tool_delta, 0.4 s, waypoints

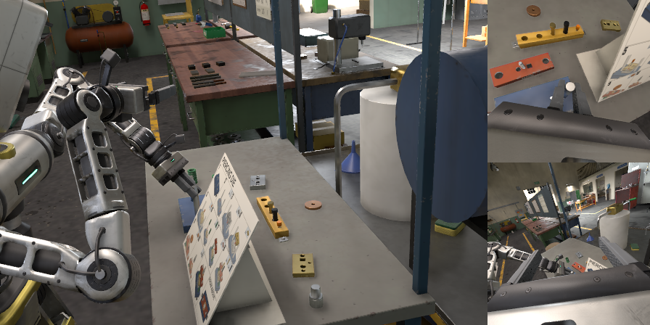R -226 227 1044, 38 7 92, 92 4 -38, 110. L -193 592 1311, 65 72 -23, -32 0 -95, 16. Base. Camera 703, -3 37 93, 100 9 0

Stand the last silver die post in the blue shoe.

R500500500 L490500511500499500484 B500500500
